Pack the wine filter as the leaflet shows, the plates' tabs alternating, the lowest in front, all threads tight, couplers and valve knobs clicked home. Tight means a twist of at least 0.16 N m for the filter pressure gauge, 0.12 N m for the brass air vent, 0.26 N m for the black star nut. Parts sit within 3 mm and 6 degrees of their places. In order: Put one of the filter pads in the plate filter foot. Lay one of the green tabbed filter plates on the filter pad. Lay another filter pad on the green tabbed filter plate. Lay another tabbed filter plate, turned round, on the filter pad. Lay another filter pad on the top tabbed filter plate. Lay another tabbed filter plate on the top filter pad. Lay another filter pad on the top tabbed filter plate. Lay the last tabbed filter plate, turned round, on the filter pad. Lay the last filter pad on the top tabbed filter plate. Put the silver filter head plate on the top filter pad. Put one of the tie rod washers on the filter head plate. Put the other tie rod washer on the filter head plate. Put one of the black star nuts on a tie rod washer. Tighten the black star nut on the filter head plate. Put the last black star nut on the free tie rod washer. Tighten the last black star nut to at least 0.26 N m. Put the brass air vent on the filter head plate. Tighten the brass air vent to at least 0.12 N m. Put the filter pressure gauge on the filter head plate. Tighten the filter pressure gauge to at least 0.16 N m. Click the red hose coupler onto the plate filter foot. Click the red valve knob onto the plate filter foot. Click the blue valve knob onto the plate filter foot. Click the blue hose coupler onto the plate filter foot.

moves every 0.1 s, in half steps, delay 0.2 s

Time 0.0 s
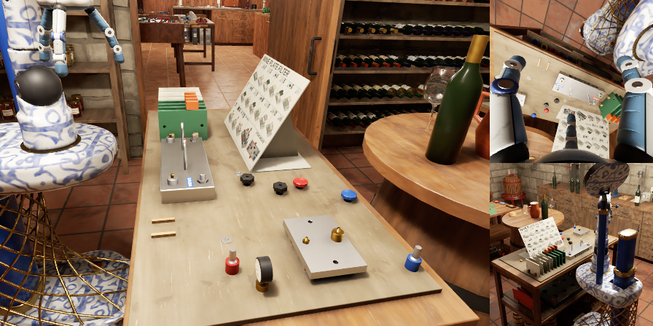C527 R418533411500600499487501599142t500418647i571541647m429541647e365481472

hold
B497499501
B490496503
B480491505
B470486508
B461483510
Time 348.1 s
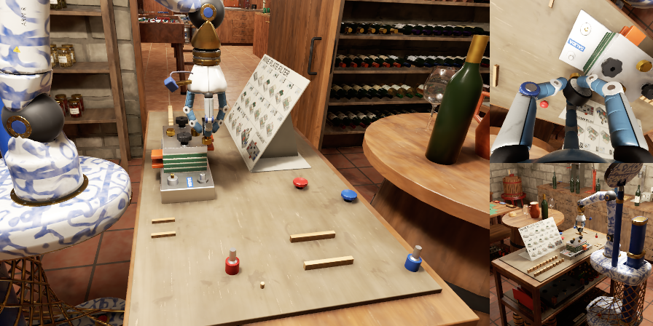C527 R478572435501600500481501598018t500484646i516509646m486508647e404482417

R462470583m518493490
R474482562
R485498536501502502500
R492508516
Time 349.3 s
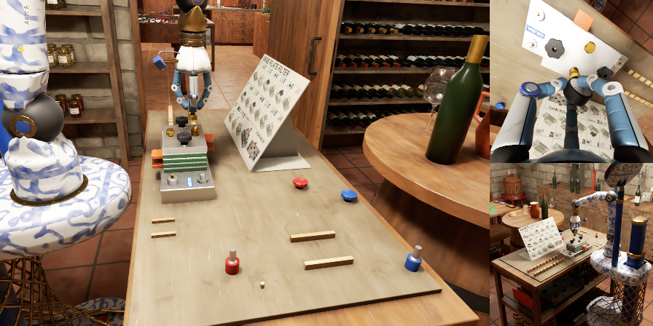C527 R468569457499600503483497599018t500485645i517509646m486509646e400482420

R500516500
R502514499
R500508500
Rt500509495i481492490
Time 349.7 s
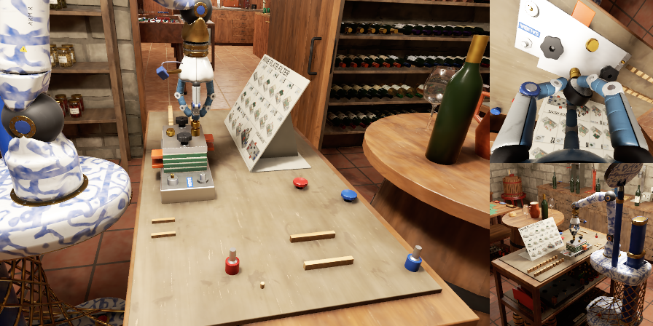C527 R469573457498600506485494599018t500485645i517509646m486509646e403482420

hold
hold
R499500498500524500500
R496500498500550500500
R492500499500580500500t500508496i481493490
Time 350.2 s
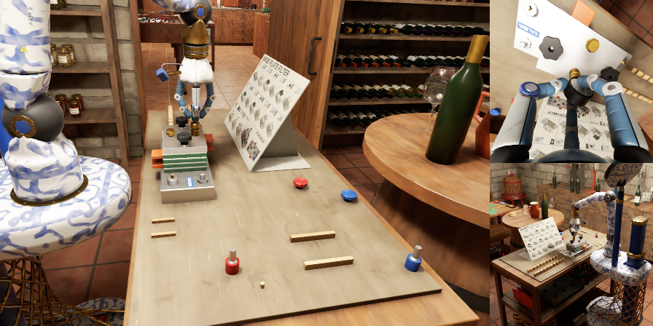C527 R469574458498600506485494599017t500485645i517509647m486509646e403482420

R490500500500602500500
R490500503498614501500i480494490
R489500506498618501500
R490500507498618501500
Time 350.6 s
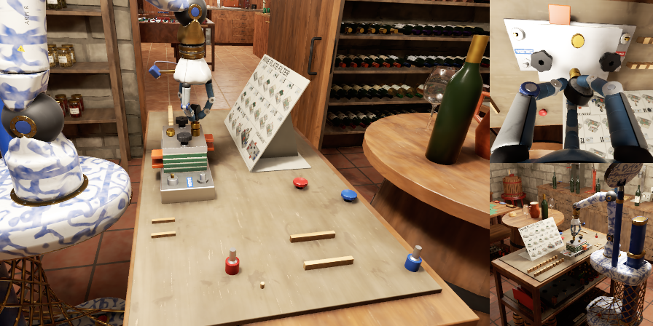C527 R468574457502600507537493593017t500485645i517509647m487510646e400482420

R493500510500616500500
R496500511500616500500i479495490
R498500511500618500500
R501500512498618501500
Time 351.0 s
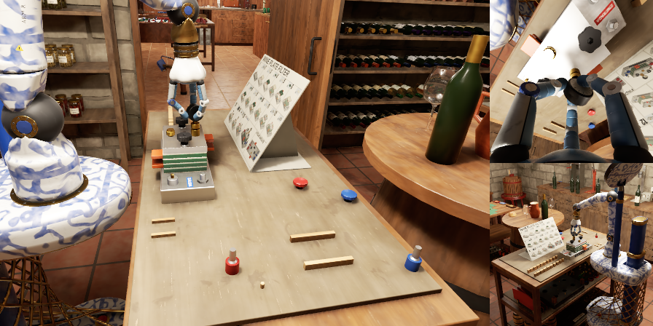C527 R466574459506600503594494535017t500485645i517508646m487509646e397481420

R504500512498616501500
R507500510500616500500
R509500508500618500500
R510500507500618500500
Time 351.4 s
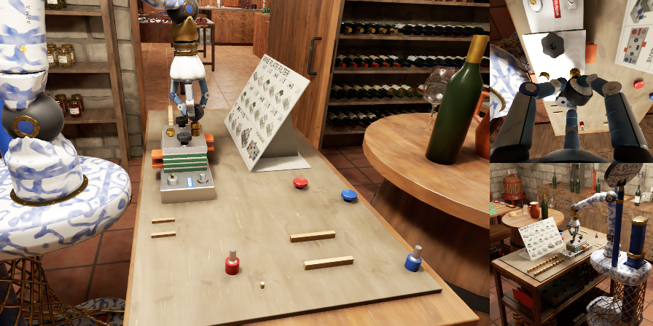C527 R466574461506600498588494453017t500485645i517508646m487509646e400482421

R512500506498616501500
R512500503500616500500t501509497i479495490
R514500499500618500500
R512500496497616500500
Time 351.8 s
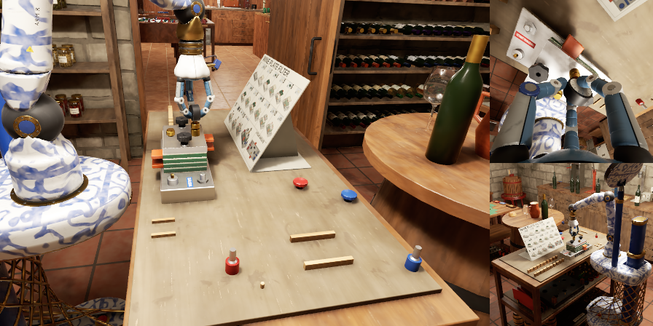C527 R467574463502600495524494403017t500485645i516509646m486508646e404482423

R511500494498608501500
R506500495500570500500
R503500498500528500500
hold
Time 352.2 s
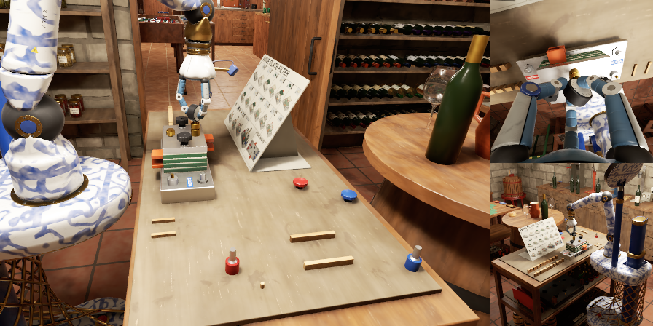C527 R470574463497600495446494416017t500485646i516510646m485508646e408483424

hold
R499500498500498500500t500506497i486495493m515495493
R499500498500496500500t500502499i495498498m505498498
R500500500500492500500t500499500i501500500m499500500
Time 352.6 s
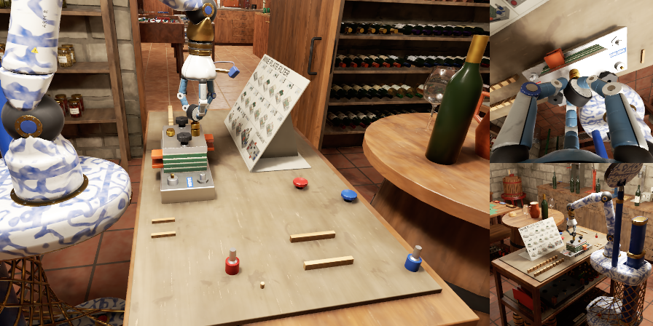C527 R470574463497600495436494424017t500485646i515510646m485508646e409483424

R500500500500488500500t500499500i501501500m499501500
R498500497502478499500t500498500i501501500m499501500
R496498495503464498500t500498500i502501500m499502500
R495496494504432499500t500494500i505503500m496504500
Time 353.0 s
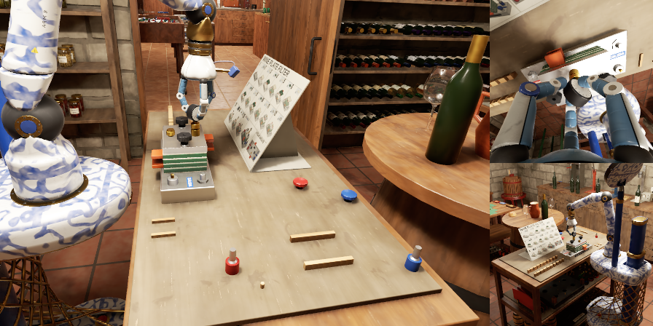C527 R470574463497600495441494419021t500483646i517511647m483508647e409483424

R496496491504402499500t500487500i510505500m491508499
R496496491504388499500t500481499i512507500m486511498
R497496492506384501500t500484499i509505500m487512498
R497496492506384501500t500494500m491510499
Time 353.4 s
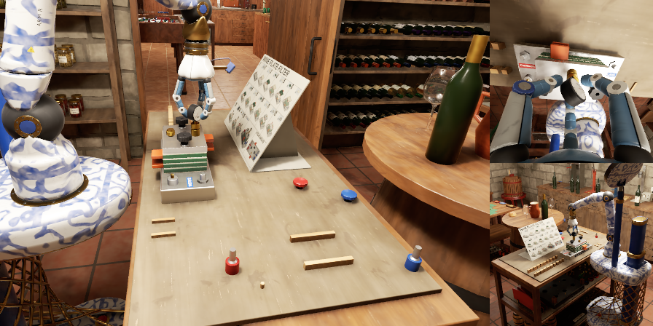C527 R469574461500600497492497400038t500473646i523514647m475512647e406483423

R498496494504382502500t500501501m498503500
R498496497502382503500t500503501i501500500m503498501
R500498500501384502500m504496501
R500500500502384499500t500501500
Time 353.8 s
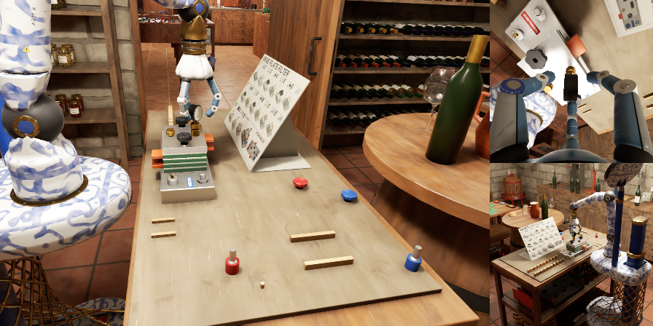C527 R469573460500600500569500428059t500463646i530518647m466522645e403482421

R500500500502384499500
R502500499500384500500
R502500499500384500500
R500500500500384500500
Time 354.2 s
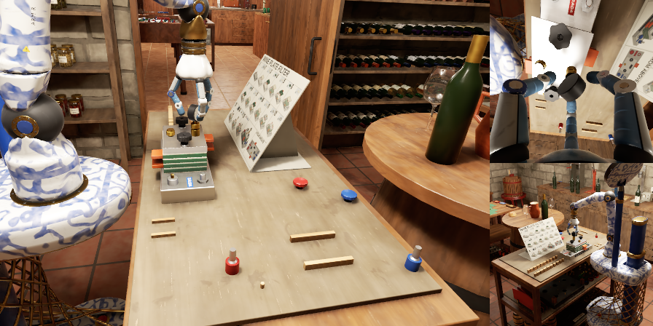C527 R469573460500600500600500503055t500465647i530518647m469518646e403482421

R500500500500384500500
R500500500500384500500
R500498500503384500500
R500498500503384500500
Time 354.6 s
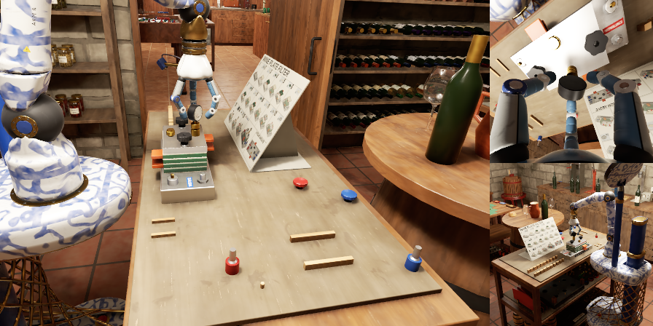C527 R469573460500600500565500576054t500465647i530518647m469518646e403482421

R500500500500384500500
R500500500499384498500
R500500500502384499500
R500500500502384499500
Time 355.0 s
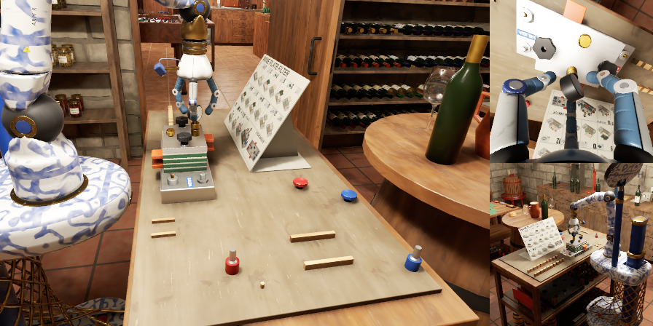C527 R469573460500600500487500599054t500465647i530518647m469518646e404482421

R500500500500384500500
R500498500500382500500
R500498500502390499500
R499500498502430499500
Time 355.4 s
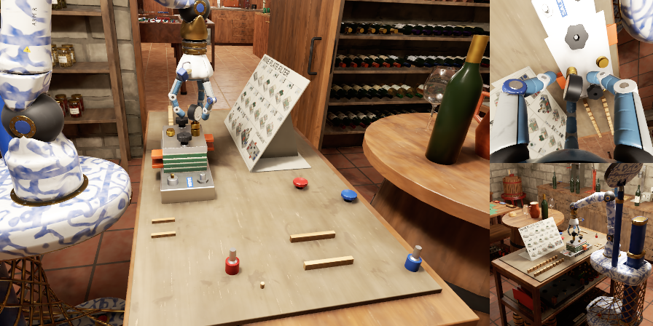C527 R469573460500600500417500556054t500465647i530518647m469518646e404482421

hold
R500500500
hold
Rt500503500i498499500m502499500
